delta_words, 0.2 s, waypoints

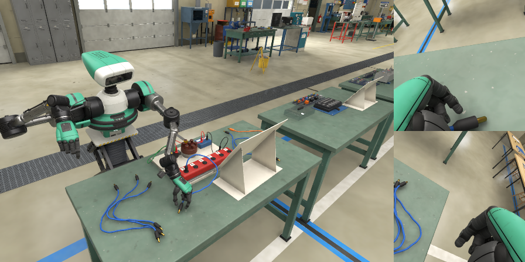R -471 592 851, 2 100 0, 52 -1 -86, 14, tips 15 26 124, 15 68 125, 7 43 74, -10 40 66, -22 39 60. L -42 889 876, -11 97 -22, -93 -2 36, 21, tips 15 -22 125, 15 -72 125, 6 -44 74, -10 -40 66, -21 -39 60. Base. Camera 917, 2 48 88, 100 -4 0

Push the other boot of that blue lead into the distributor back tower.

R near 1 open 1t500500500i499500500m500500500r500500500l500500500 L right 1 down 2 away 3 tipaway 1 ccw 1 close 8t500494500i500505500m500499499r500501499l500500500
